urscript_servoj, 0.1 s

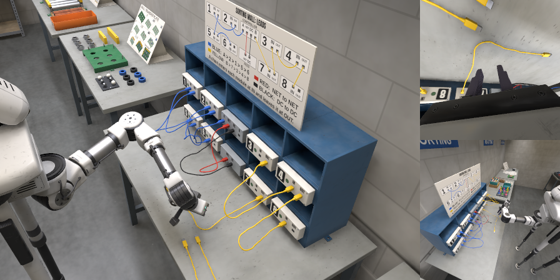R joints -27 100 95 119 -73 -98 -126, 691 -167 117, 41 28 -87, -56 83 0, 32. Torso joints 605. Base. Camera 279 -976 1173, 39 68 -62, 87 -50 0
servoj([-0.4653, 1.7483, 1.6606, 2.0764, -1.2657, -1.7116, -2.1938])
rq_move(181)
set_torso([0.605])
set_base([0.000, 0.000, 0.0000])

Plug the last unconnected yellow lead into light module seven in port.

servoj([-0.3137, 1.7900, 1.7303, 1.9896, -1.4213, -1.7620, -2.5410])
